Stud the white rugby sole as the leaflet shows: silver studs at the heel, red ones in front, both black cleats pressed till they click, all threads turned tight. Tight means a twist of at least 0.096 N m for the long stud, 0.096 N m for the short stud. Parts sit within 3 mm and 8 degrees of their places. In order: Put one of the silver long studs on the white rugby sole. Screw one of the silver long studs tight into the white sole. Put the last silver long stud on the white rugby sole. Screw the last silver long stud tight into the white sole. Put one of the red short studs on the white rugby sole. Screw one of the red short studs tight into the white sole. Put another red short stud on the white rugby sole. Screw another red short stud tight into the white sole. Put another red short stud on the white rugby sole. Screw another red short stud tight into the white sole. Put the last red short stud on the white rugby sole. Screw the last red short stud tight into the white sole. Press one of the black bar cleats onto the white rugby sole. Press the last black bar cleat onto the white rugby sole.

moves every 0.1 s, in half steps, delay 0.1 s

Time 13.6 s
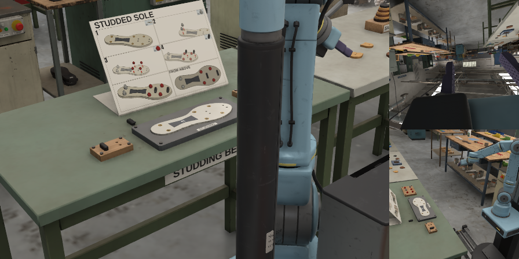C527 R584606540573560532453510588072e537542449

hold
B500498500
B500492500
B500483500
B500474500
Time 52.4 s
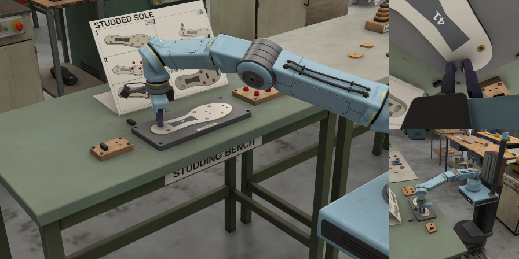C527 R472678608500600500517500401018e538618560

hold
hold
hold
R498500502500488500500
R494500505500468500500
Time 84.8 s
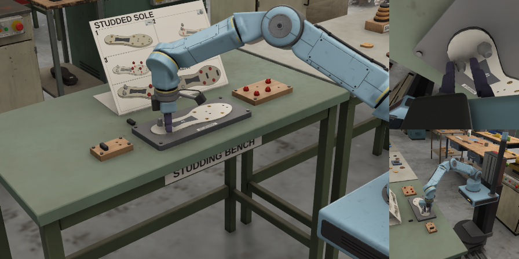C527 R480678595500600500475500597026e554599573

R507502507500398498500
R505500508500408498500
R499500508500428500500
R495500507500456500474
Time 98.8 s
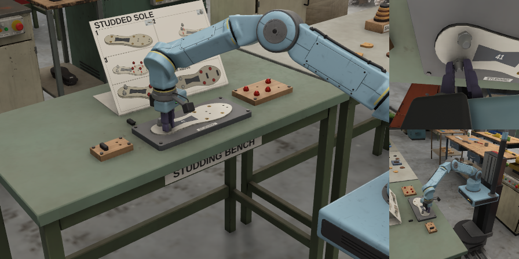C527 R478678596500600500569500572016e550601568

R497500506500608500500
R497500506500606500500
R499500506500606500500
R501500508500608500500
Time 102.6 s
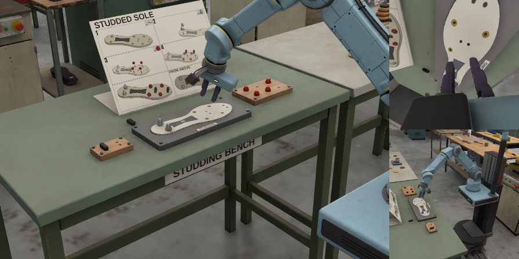C527 R507664625473593524588534468026e575573570

R581504564521416466500
R579504563513422465500
R572504557505428465500e554524559
R565508550499432468500
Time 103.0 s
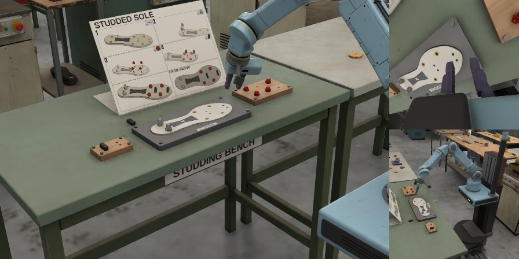C527 R526665640478594525593512534026e589574582

R561510548493436471500
R557514543489438473500
R552518539483438476500
R543522532482446480500
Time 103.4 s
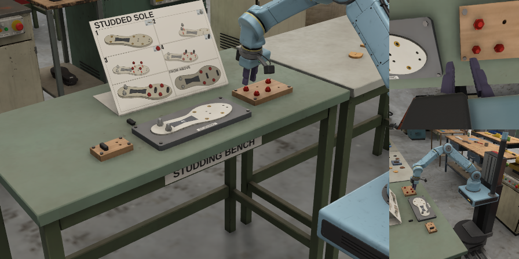C527 R540667650491599513566496575026e597581593

R528526519487460487500
R511522507491476493500
R504512502496490496500
hold
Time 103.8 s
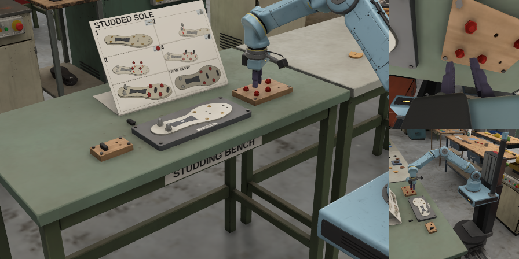C527 R546672655500600501539500592026e598590600

hold
hold
R500510500
R500518500
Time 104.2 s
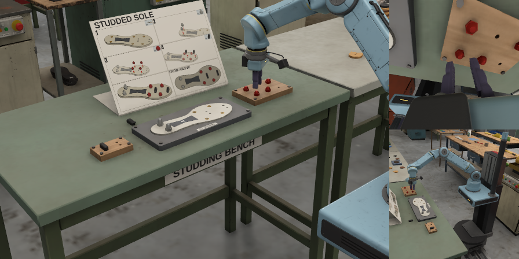C527 R546672655500600500538500592026e598590600

R500526502
R500528502
R500522504
R502514504
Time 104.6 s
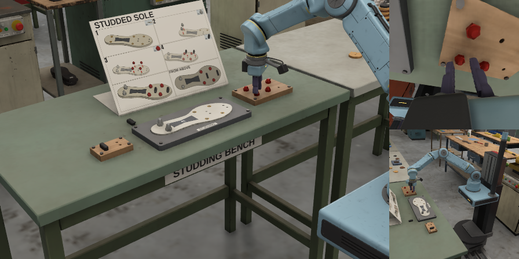C527 R546678655500600500538500592026e597593602

R502508504
hold
hold
R500498500500502500474
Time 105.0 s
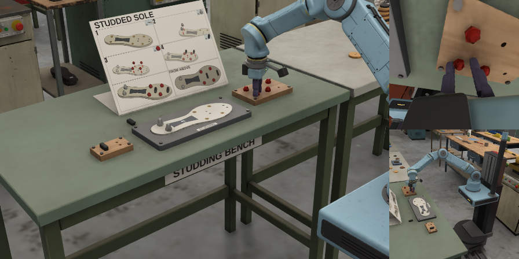C527 R547680656500600500539500592026e597594603

hold
R500500500500500500500
hold
hold
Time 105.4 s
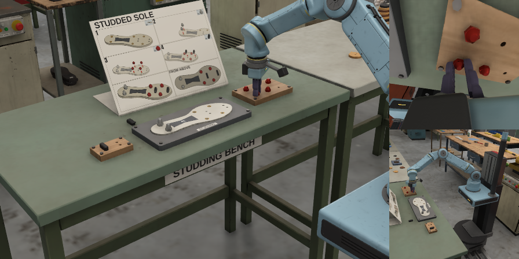C527 R547679656500600500539500592016e597594602

hold
hold
hold
R500488500
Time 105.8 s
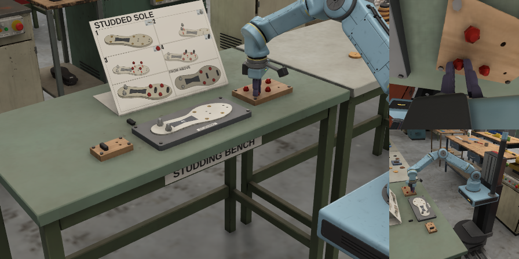C527 R547680656500600500539500592016e597594602

R498474498500498500500
R489460493500488500500
R476452484500474500500
R451450471500452500500
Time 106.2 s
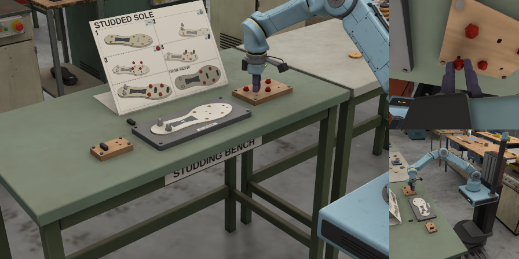C527 R546675655500600500536500593016e597591601

R429460457500432500500
R415478450500420500500e463508490
R410490449500418500500e457518492
R410504449500416500500e451526495
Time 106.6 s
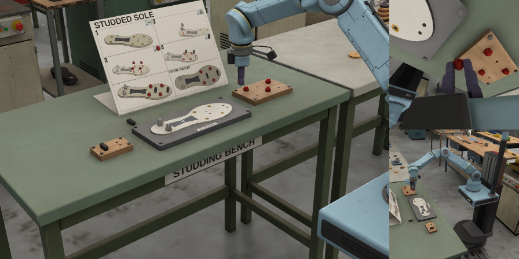C527 R532666647500600500489500599016e592590598

R415516452500416500500
R434526464500418500500
R451530477500426500500
R473530487500444500500
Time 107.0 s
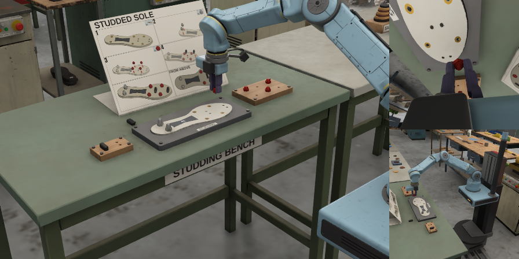C527 R513670637500600500426500568016e579598596

R489526495500464500500
R500516500500482500500
hold
R500500500
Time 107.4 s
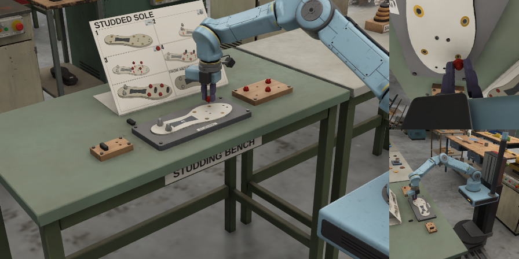C527 R510674635500600500413500549016e578601597

hold
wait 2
R500502502
R502508502
R502512502
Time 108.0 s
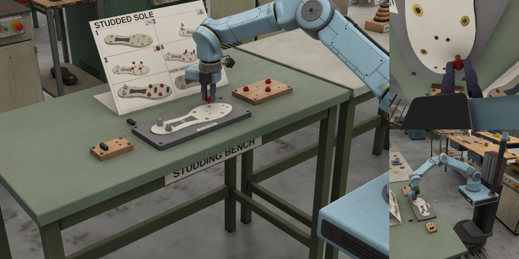C527 R510674636500600500413500549016e578601597

R500510500
R500510500
R500508500
R500506500
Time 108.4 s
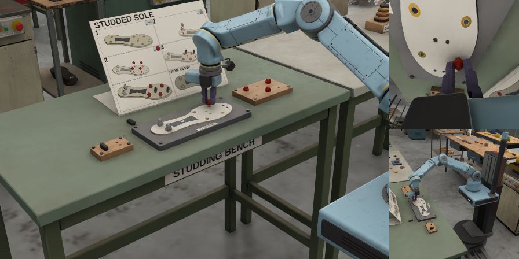C527 R511677636500600500413500549016e578602598

R500506500500500502500
hold
hold
hold
R498502498498540500500
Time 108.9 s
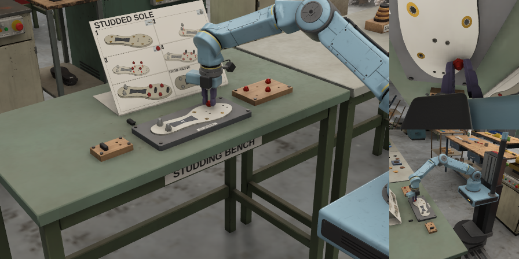C527 R511678636500600500413500549016e579602598

R496502496500578500500
R496502496500594500500
R494502497500600500500e489498491
R494502499500600500500
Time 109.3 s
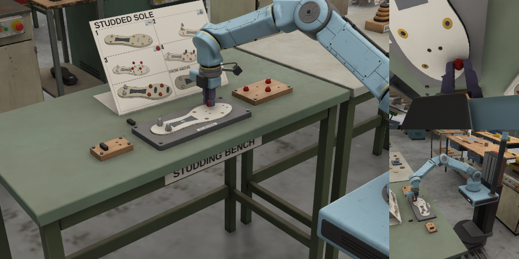C527 R510678635500600500453500589016e576601596

R492502499500600500500
R492502501500600500500
R492502501500604500500
R492502503500606500500
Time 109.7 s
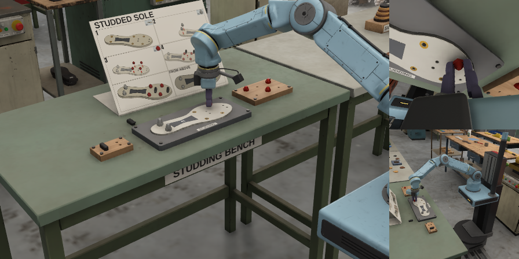C527 R508678635500600500519500598016e574600594

R494502505500604500500
R494502505500604500500
R497502506500606500500e487504493
R497502506500606500500
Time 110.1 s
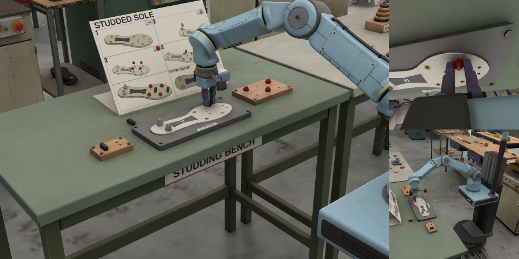C527 R507678636500600500584500555016e569600590

R499502508500606500500
R501502508500608500500
R503502508500610500500
R505502508500612500500
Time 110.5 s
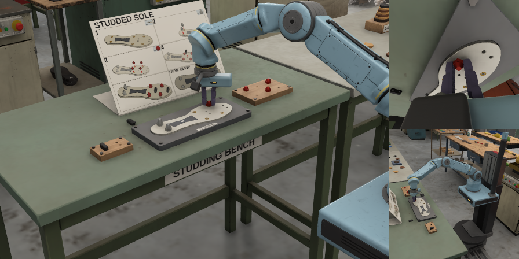C527 R507678637500600500597500476016e566601588

R505502506500610500500
R507502505500610500500
R506502503500602500500e493496491
R506502501500588500500
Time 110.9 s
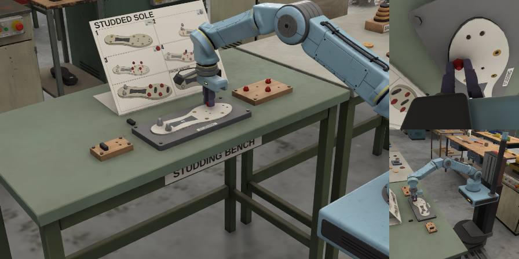C527 R508678638500600500546500411016e563600585

R504502502500564500500
R502502500500528500500
hold
R500502500500500500500
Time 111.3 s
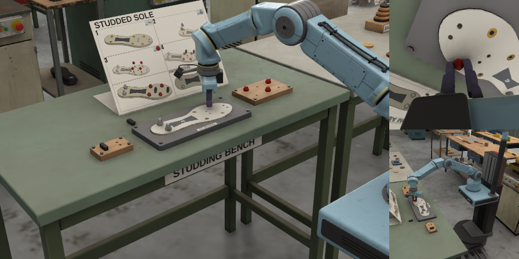C527 R509678639500600500501500400016e562600583

hold
R500502500500500500510
hold
hold
hold
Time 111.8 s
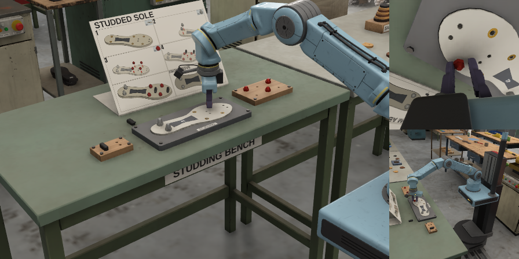C527 R509678639500600500501500400026e562600583

R498500502500490500500
R496498504500472500500
R494496505500444500500
R492498501500416500500
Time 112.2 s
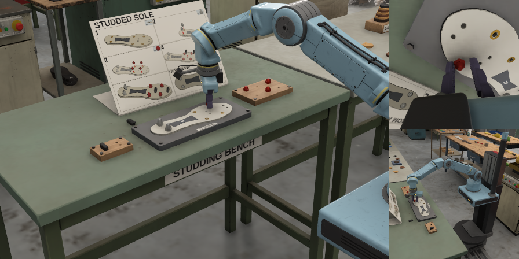C527 R508678639500600500516500401026e563601585

R490500497500400500500
R489500495500394500500
R493500493500392500500
R495500488500390500500
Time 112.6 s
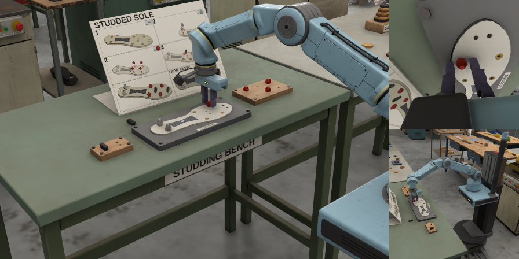C527 R506678639500600500580500440026e564602587

R497500488500390500500e518498514
R499500488500390500500
R503500490500390500500
R503500488500388500500
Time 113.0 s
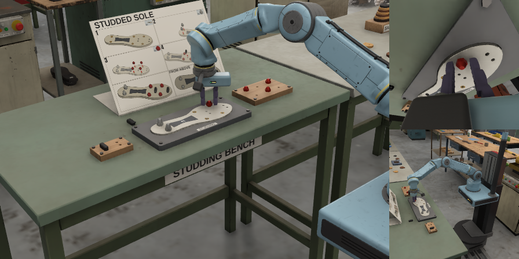C527 R506678636500600500600500510026e567601589

R505500491500390500500
R507500491500392500500
R509498493500394500500
R512500495500394500500e526498518
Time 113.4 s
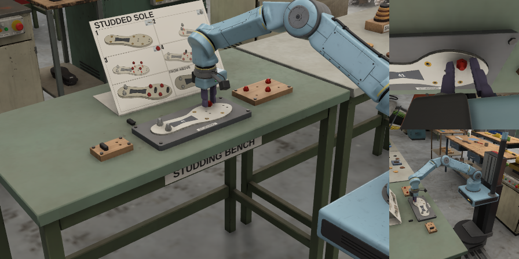C527 R507678634500600500551500586026e572600592

R512500499500394500500
R512500501500396500500
R508500501500398500500
R509502505500400500500
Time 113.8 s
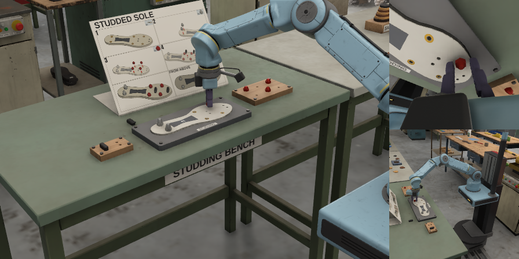C527 R509678634500600500482500598026e576600595

R509500507500400500500
R505500508500416500500
R499500508500440500474
R497502506500466500500
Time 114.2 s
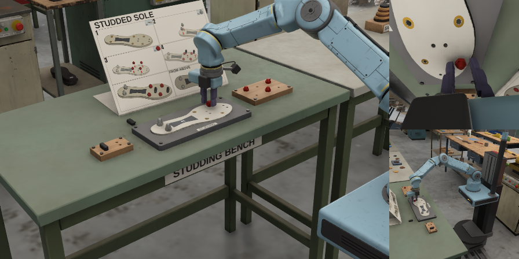C527 R511678635500600500418500558026e578601598

R498500502500486500500
hold
hold
hold
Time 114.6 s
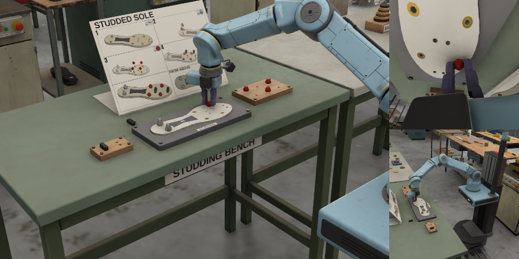C527 R511678636500600500413500549016e578602598

R500500500500502500500
R500500498500528500500e502502502
R498500496500566500500
R495500494500590502500
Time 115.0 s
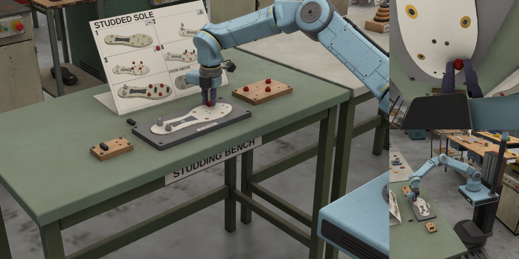C527 R510678636500600500417500556016e578602598

R493500495500598502500
R494500497500598500500
R492500499500600500500
R492500501500602500500
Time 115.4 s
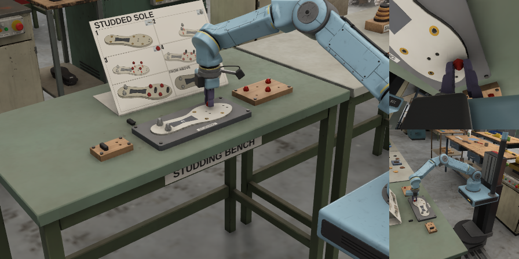C527 R509678635500600500484500599016e575600594

R492500501500604500500
R494500503500604500500e489500491
R494500505500604500500
R495500507500604500500
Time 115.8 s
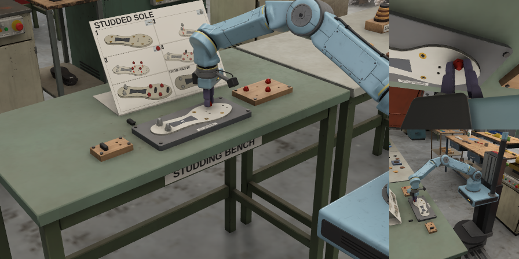C527 R508678635500600500551500586016e572600592

R494500505500604500500
R497500506500606500500
R499500508500606500500
R501500508500608500500
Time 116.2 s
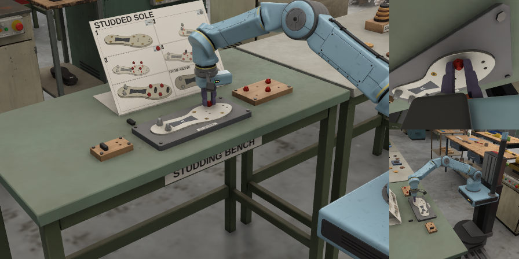C527 R507678636500600500597500523016e568601590

R503500508500610500500
R503500508502612500500e491500491
R505500506502610500500
R504500504500606500500
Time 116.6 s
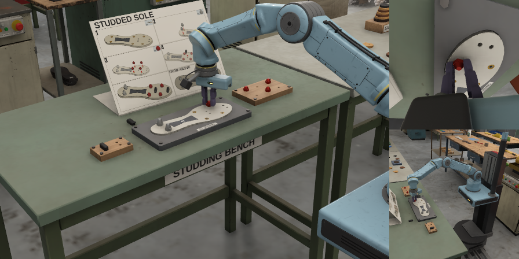C527 R507678638500600500582500443016e565601587

R506500503500602500500
R506500503500592500500
R506500501500576500500
R502500500500542500500
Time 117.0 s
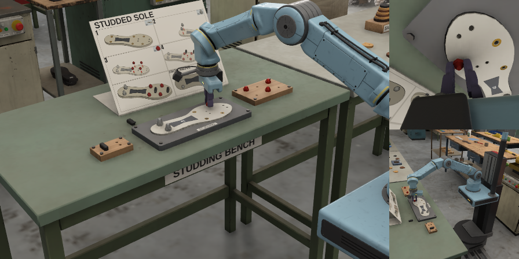C527 R508678639500600500520500402016e563600584

hold
hold
R500498500500500500510
hold
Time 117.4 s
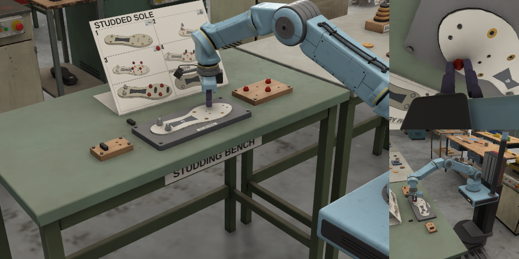C527 R509678639500600500501500400016e562600583

R500500500
hold
R500500502500496500500
R498500504500478500500
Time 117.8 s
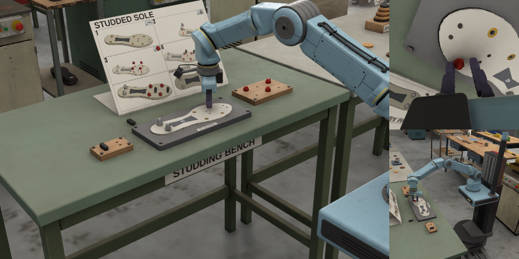C527 R509678639500600500501500400026e562600583

R495500507500456500500
R492502503500428500500
R492500497500404500500
R491498495500394500500
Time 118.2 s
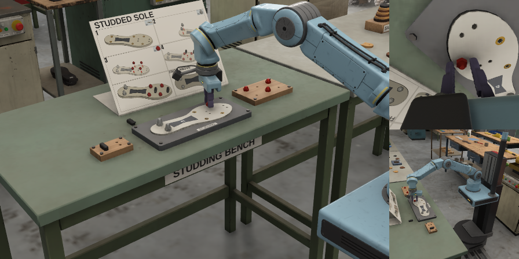C527 R508678640500600500533500406026e563601585

R491500493500394500500e514504517
R493502491500394500500
R497500490500390500500
R497500488500388500500
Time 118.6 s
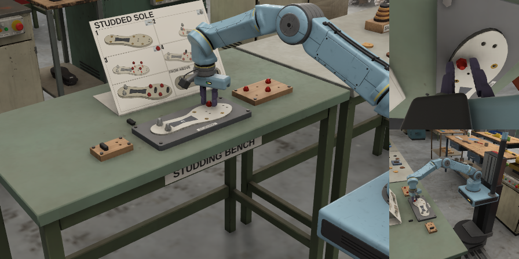C527 R506678638500600500591500459026e566602588

R501500488500390500500
R503500488500392500500
R505498489500394500500
R507500491500392500500
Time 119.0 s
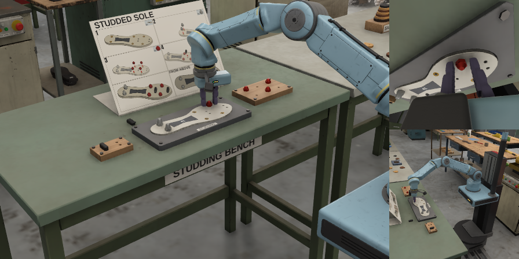C527 R506678635500600500586500551026e569600590

R509500493500394500500e522498516
R510500495500396500500e524500518
R510500497500394500500
R512500499500396500500
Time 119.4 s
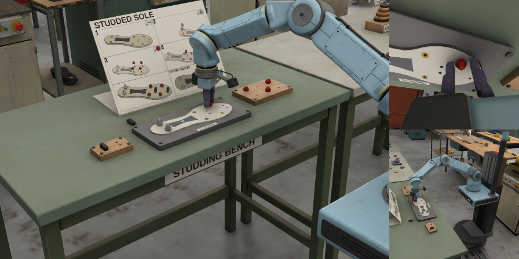C527 R508678634500600499523501597026e574600594

R512500501500396500500
R510500503500398500500
R509500505500400500500
R507500507500408500500
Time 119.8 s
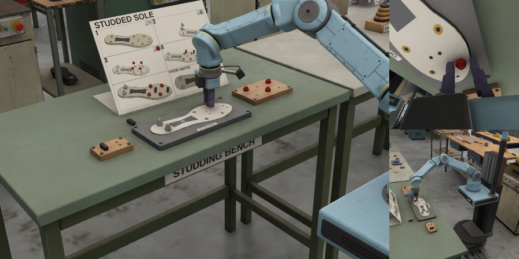C527 R510678634500600500454500589026e577600596

R501502510500426500500
R497502508500452500474e505516512
R498500504500478500500e505508508
hold
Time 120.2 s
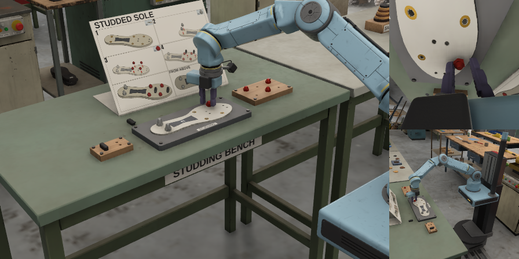C527 R511678636500600500413500550021e579603598

hold
hold
hold
R498500498500512500500
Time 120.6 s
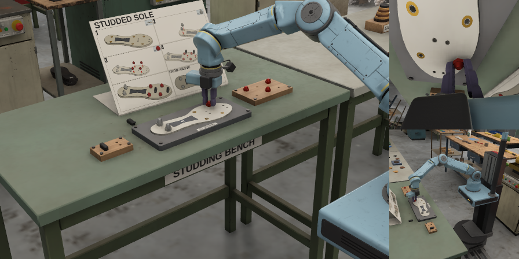C527 R511678636500600500413500549016e579602598

R498500496500546500500
R496500496500578502500
R494500497500592502500
R494500497500600500500
